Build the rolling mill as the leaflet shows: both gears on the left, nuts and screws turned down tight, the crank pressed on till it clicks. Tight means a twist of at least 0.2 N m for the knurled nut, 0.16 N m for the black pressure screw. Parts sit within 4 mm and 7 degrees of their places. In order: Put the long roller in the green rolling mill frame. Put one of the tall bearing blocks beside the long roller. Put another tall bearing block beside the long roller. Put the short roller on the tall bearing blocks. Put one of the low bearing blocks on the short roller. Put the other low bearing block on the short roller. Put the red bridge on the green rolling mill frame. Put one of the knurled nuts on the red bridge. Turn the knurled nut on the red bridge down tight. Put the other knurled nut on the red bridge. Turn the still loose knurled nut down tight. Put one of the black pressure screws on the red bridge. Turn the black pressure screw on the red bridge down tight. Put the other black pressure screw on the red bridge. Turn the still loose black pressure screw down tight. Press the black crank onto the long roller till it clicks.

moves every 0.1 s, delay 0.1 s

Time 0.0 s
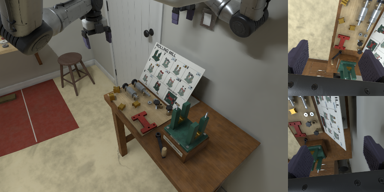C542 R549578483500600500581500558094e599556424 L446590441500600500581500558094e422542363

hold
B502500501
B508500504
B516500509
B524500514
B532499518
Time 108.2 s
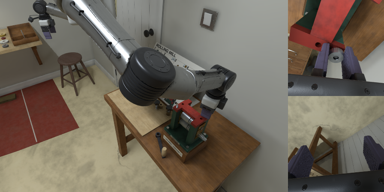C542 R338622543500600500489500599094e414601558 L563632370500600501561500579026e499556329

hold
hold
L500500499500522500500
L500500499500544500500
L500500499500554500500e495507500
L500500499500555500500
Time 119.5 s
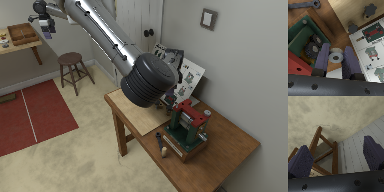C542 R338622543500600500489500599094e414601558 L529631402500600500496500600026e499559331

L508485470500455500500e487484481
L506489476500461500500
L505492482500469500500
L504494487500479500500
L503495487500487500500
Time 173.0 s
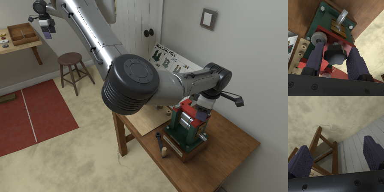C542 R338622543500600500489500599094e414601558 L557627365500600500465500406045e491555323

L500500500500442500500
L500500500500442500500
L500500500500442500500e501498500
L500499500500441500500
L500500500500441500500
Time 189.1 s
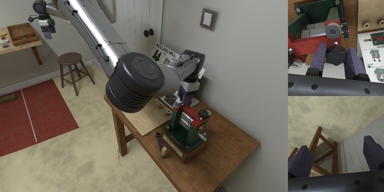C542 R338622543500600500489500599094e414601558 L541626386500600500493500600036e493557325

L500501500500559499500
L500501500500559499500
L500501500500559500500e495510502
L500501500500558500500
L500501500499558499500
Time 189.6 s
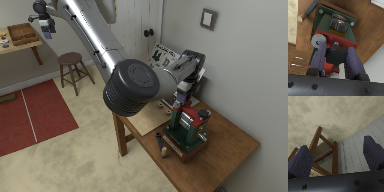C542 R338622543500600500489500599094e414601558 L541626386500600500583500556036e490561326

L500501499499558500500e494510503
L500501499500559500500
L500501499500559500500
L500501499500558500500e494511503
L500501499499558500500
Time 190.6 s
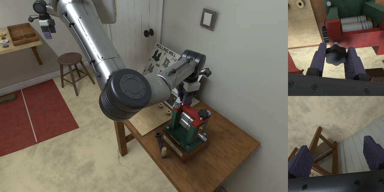C542 R338623543500600500489500599094e414601558 L542626386500600500509500400036e487568327

L499501500499557500500e500499500
L499501500499558500500
L499501500499558500500e500500500
L499501500499558500500
L499501500499558500500e502497499
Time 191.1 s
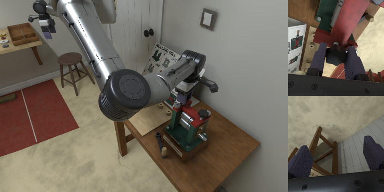C542 R338622543500600500489500599094e414601558 L542626386500600500419500441036e486568327

L499501500499558500500
L499501501499558500500
L499501501499554500510
L500501501500535500500
hold
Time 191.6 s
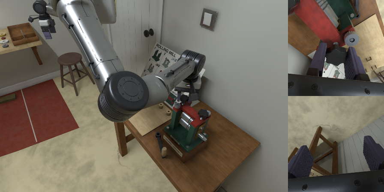C542 R338622543500600500489500599094e414601558 L542626386500600500404500528036e485570328

hold
hold
hold
L500500499500497500500
L500500500500479500500
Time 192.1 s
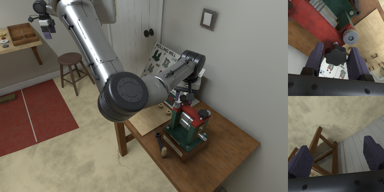C542 R338622543500600500489500599094e414601558 L542627386500600500404500528046e485570328

L500500499500458500500
L500499499500447500500
L500499500500445500500
L500500500500445500500e504492497
L500500500500446500500
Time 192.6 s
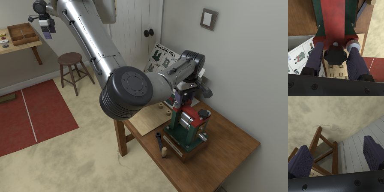C542 R338622543500600500489500599094e414601558 L542626386501600500417500445046e488565326

L499500500500446500500
L500499500501445500500
L500500500501445500500
L500500500500445500500e503493498
L500500500500445500500
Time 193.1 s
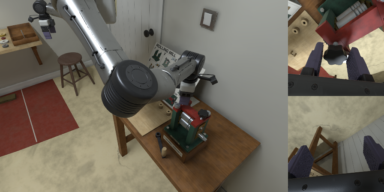C542 R338622543500600500489500599094e414601558 L541626386501600501499501400046e490560325

L500500500500445500500
L500500500500446500500
L500500500500446500500
L500500500500445500500e503495499
L500500500500445499500
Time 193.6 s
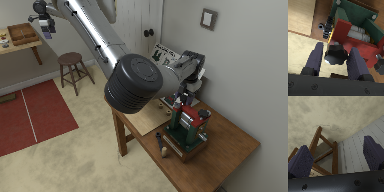C542 R338622543500600500489500599094e414601558 L541626386500600501583501444046e493557325

L500500500500445499500
L500499499500445500500
L500499499500445500500
L500500500500446500500e502497500
L500500501500445500500e498505501
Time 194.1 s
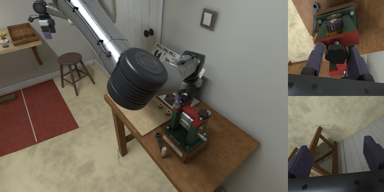C542 R338622543500600500489500599094e414601558 L541626386500600501593500537046e495553324

L500500501500445500500
L500500500500445499500
L501500499500449499460e498501499
L500500499500467500460
L499501500500487500460
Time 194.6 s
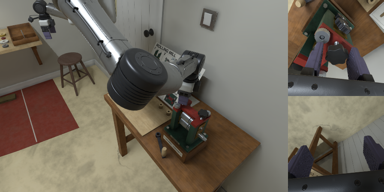C542 R338622543500600500489500599094e414601558 L541626386500600500531500595046e494554325

hold
hold
L500500499500501500463
hold
hold
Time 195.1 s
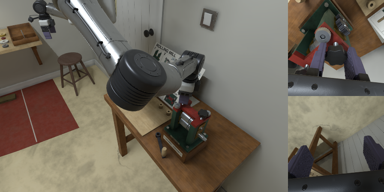C542 R338622543500600500489500599094e414601558 L541626386500600501530499595036e494554325

L500500499500522500500
L500500499500544501500
L500500499500554501500e494509500
L500500499500555501500
L499500499500555501500
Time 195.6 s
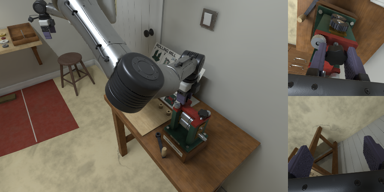C542 R338622544500600500489500599094e414601558 L542626386500600501583499555036e492557325

L499500499500555501500
L499500499500555501500
L499500499500555501500e494509501
L499500499500555501500
L499500499500555501500
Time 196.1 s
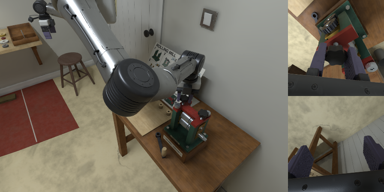C542 R338622544500600500489500599094e414601558 L542627386501600500592499461036e490561325

L499500499500555501500
L499500499501555501500e494510502
L499500499501555501500
L499500499501555501500
L499500499501555501500
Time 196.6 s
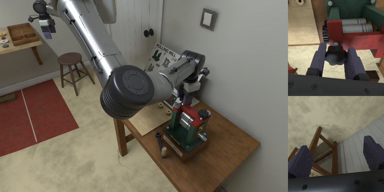C542 R338622544500600500489500599094e414601558 L542627386500600500519500402036e488565327

L499500499501555501500
L499500499501554500500e497503500
L499500499501554500500
L499500499501555500500e499499499
L499500499501555500500
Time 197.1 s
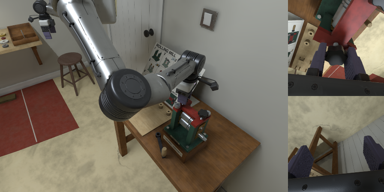C542 R338622544500600500489500599094e414601558 L542627386500600500429500430036e486568327

L499500500501555500500e500498499
L499500500501555500500
L499500500501555500500
L499500500500551500510
L499500500500533500500
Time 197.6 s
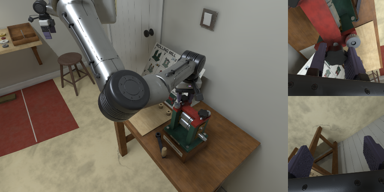C542 R338622543500600500489500599094e414601558 L542627386500600500402500519036e485569328

L499500499500513500500
hold
L499500500500500500500
hold
hold
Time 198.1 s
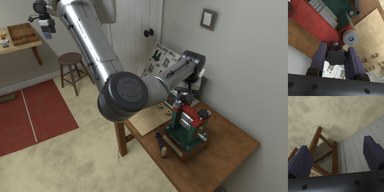C542 R338622543500600500489500599094e414601558 L542627386500600500405500530037e485570328

hold
L500500500500496500500
L501500500500478500500
L501499500500458500500
L500499500501447500500
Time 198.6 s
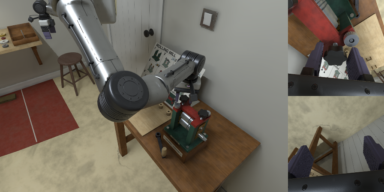C542 R338622543500600500489500599094e414601558 L541627386500600500400500501046e486568327

L500500500501445500500
L500500499500445500500
L500500500500445500500
L500500500500445500500
L500500500500446500500
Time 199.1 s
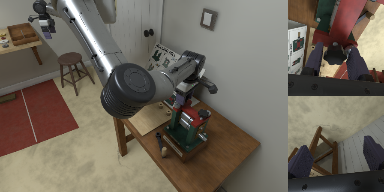C542 R338622543500600500489500599094e414601558 L541627386500600500444500417046e489562326

L500500500500446500500
L500500500501445500500e503494498
L500500500501445500500
L500500500500445500500
L501499500500445499500
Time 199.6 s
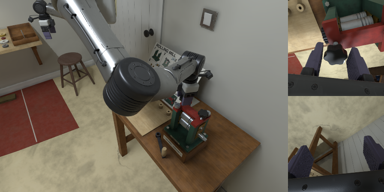C542 R338622543500600500489500599094e414601558 L541627386500600501538501407046e492558325

L500499500500445499500
L499500500500446500500e503495500
L500500500500446500500
L500500500500445500500
L501500500500445500500
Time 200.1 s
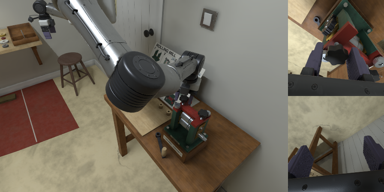C542 R338622543500600500489500599094e414601558 L541627386500600501598500480046e494555325

L500500500500445500500e502497500
L500500500500446500500e498503500
L499500500500446500500
L500500500500445500500
L501499500500445499500e499501500
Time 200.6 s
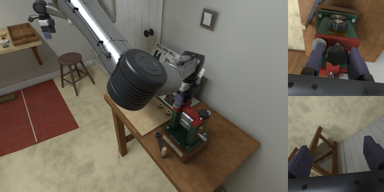C542 R338622543500600500489500599094e414601558 L541627386500600500571500570046e495553325

L500500499500449500500
L498501500500467500500
hold
L501500500500498500500
L500500500500500500460
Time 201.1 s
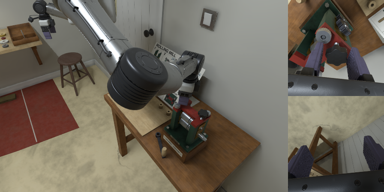C542 R338622543500600500489500599094e414601558 L541627386500600500530500596046e495553325

L500500500500500500460
L500500500500500500460
hold
hold
L500500499500500500462
hold
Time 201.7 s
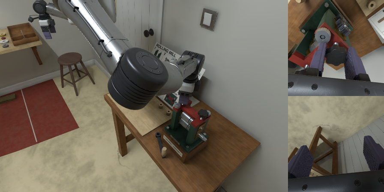C542 R338622543500600500489500599094e414601558 L541627386500600500529500596036e495554325

hold
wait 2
L500500499500522500500e496506500
L500500499500544500500
L500500499500555500500
L500500499500555500500
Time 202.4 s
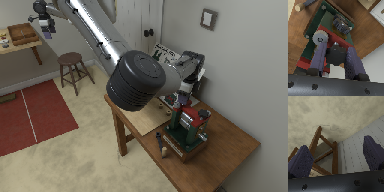C542 R338622544500600500489500599094e414601558 L541627386500600500564499577036e493556325

L500500499500555500500
L500500499500555501500e494509500
L499500499500555501500
L499500498500555500500
L499500499500555501500
